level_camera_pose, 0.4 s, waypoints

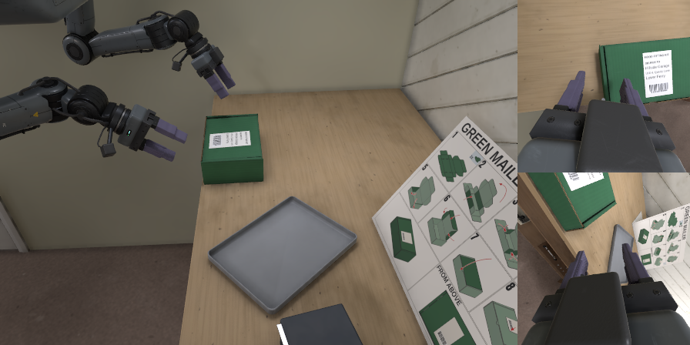R -212 487 774, 83 56 4, 56 -82 -15, 60. L -109 475 1070, 51 85 -11, -22 1 -97, 61. Base. Camera 1455, -2 59 80, 100 3 0
R447622444583556504556418485060 L473619518551585489478501403061 B500500500

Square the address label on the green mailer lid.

done
